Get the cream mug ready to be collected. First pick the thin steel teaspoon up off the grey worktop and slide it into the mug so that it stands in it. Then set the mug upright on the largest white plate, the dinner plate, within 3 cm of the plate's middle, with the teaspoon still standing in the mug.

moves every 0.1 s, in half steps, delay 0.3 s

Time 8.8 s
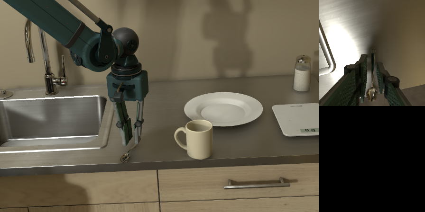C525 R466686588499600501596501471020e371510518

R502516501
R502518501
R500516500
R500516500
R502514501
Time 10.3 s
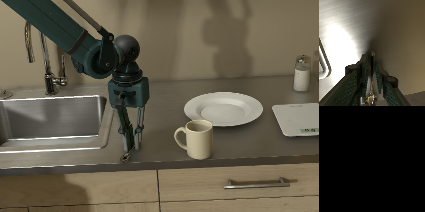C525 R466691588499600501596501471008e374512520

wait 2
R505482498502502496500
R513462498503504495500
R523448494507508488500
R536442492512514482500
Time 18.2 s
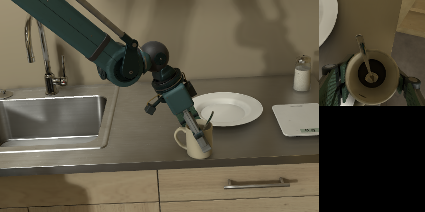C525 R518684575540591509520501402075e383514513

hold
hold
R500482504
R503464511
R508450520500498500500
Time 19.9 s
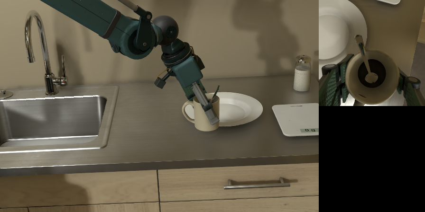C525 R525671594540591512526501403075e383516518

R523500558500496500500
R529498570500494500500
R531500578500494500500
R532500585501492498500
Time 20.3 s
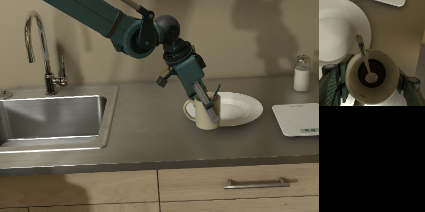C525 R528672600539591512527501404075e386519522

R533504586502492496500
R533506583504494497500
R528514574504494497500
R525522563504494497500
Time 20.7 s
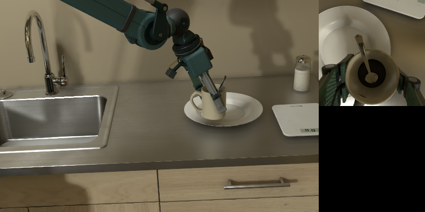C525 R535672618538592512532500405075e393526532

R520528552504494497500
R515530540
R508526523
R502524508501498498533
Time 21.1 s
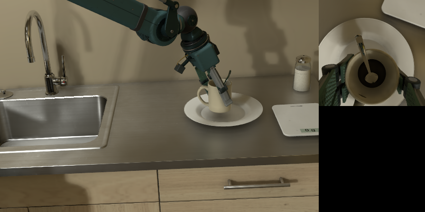C525 R541676634538591515535500406075e400535540

R499514502
R500502500502500501500
hold
hold
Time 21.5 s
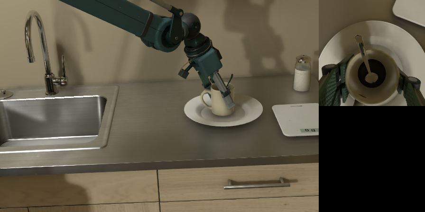C525 R543682638539591516537500407075e402538542

hold
hold
hold
R491482495
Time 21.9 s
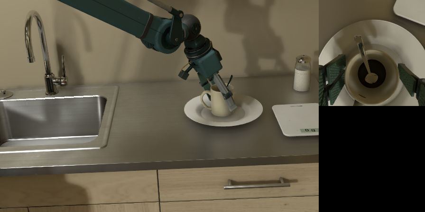C525 R543682638538591516537501407108e402538542

R483460493
R475442491
R472436489
R461424484
R456424481
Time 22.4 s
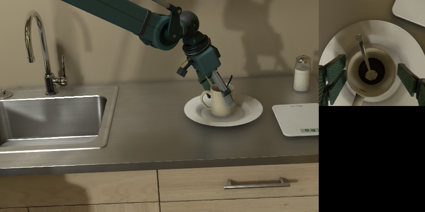C525 R540676637538591516537501407108e398533539

R452432479
R452442479
R457456484
R466468487
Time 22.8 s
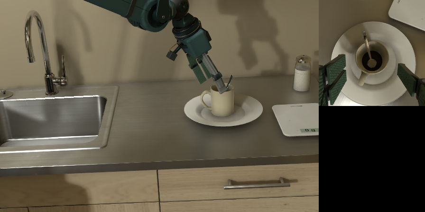C525 R531660633538591516537501407108e386523532

R483484493
hold
R501502503
hold
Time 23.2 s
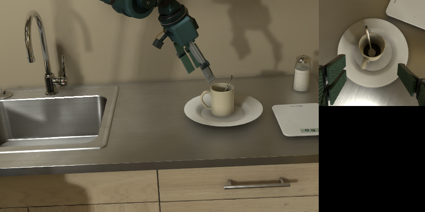C525 R523651630539591516537501407108e379517527

hold
R500500500
hold
hold
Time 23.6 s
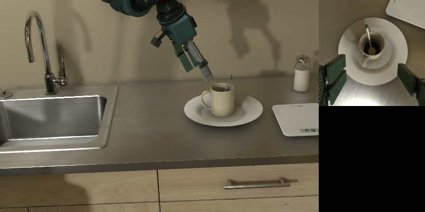C525 R522651630538591516537501407108e379517527

hold
hold
hold
hold
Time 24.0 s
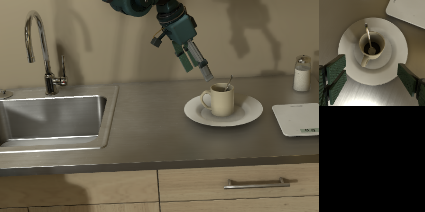C525 R522651630538591516537501407108e379517527

hold
hold
hold
hold
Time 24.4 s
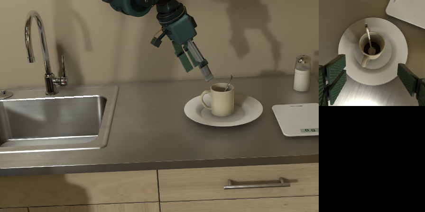C525 R522651630538591516537501407108e379517527

done
